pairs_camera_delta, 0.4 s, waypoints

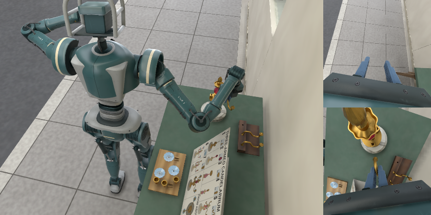R 349 -42 1390, -2 57 82, 96 -22 17, 8. L -368 -473 1588, 24 11 97, 93 27 -26, 43. Base. Camera 1254, -2 -65 -76

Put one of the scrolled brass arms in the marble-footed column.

R: position x=-3 y=-6 z=+9 rotation rx=+0.0 ry=+0.0 rz=-0.1 grip=-8 | L: position x=+0 y=+0 z=+0 | base forward=+0 left=+0 turn_left=+0.0
